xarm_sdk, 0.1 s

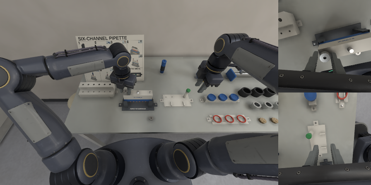R 341 -332 977, 0 0 -100, -100 9 0, 30. L 383 30 932, -1 0 -100, -42 -91 0, 32. Base. Head -6 55. Camera 43 -8 1407, 56 -6 -82, -10 -100 0
right.set_servo_cartesian([340.5, -331.7, 976.9, 179.8, 0.1, -95.3])
right.set_gripper_position(231)
left.set_servo_cartesian([383.5, 30.4, 932.1, 180.0, 0.3, -24.6])
left.set_gripper_position(250)
base.move(0.0, 0.0, 0.0)
head.move(-5.6, 55.3)

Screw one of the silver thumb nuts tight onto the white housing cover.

right.set_servo_cartesian([340.6, -331.7, 976.7, 179.8, 0.1, -95.2])
left.set_servo_cartesian([384.4, 30.0, 934.5, 180.0, -0.1, -2.1])
base.move(0.1, -0.1, 0.0)
